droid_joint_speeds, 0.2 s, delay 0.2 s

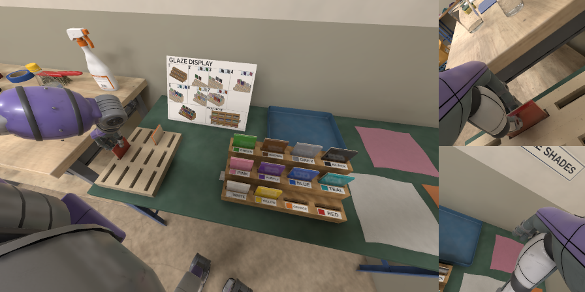R joints 131 52 -57 88 -102 109 -149, 502 -288 541, 0 0 -100, 100 0 0, 96, tips 15 -12 123, 21 106 124, 4 106 125, -13 107 122. L joints 117 98 -124 111 48 -86 131, 271 567 84, 0 0 -100, 28 -96 0, 3, tips 15 -36 124, 21 -54 125, 5 -54 125, -13 -54 121. Torso joints 464. Base. Head 28 52. Camera 137 35 544, 54 29 -79, 47 -88 0

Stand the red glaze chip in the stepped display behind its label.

[0.00, 0.00, 0.00, 0.00, 0.00, 0.00, 0.00, 0.00, 0.000, 0.000, 0.000, 0.000, 0.000, 0.000, 0.000, 0.000, 0.000, 0.000, 0.000, 0.000, 0.11, 0.19, 0.51, 0.23, 0.15, -0.51, -0.35, 1.00, 0.000, 0.000, 0.000, 0.000, 0.000, 0.000, 0.000, 0.000, 0.000, 0.000, 0.000, 0.000, 0.000, 0.000, 0.000, 0.00, 0.00, 0.00]
